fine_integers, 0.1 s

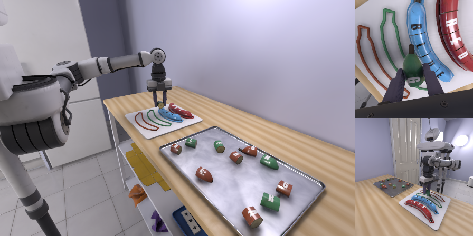R 677 245 85, 0 0 -100, 97 -24 0, 33. Base. Camera 326 -458 379, 49 76 -43, 84 -55 -2
67682,24509,8506,-24712,-19311,14,3319,0,0,0

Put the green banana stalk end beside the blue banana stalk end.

66368,28613,7882,-25640,-18099,24,3161,-16,-22,-2
